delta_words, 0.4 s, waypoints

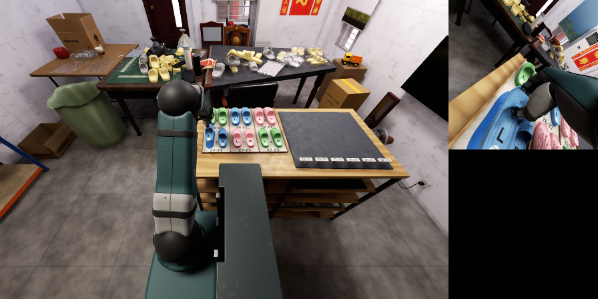R -93 653 727, 9 100 3, -6 -2 100, 32, tips 14 22 124, 21 69 125, 4 69 125. Base. Head -90 50. Camera 746, 0 77 64, 100 0 0

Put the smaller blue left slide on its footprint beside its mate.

R right 2 down 38 away 1 tipaway 0 close 15t500509499i500493498m500496499 B500500500
